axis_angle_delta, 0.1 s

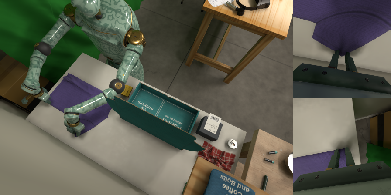R 687 -150 795, 8 -1 -100, -1 -100 1, 19. L 771 153 797, 38 0 -93, 0 100 0, 21. Base. Camera 756 623 1864, -36 -17 -92, -47 88 2

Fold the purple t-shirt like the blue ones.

right position: 0.1 0.2 -0.4; rotation: 0.30 0.95 -0.09 0.2; gripper: 1.6
left position: 0.1 0.1 -0.4; rotation: 0.32 0.94 0.13 0.6; gripper: 1.8
base: 0.0 0.0 0.0
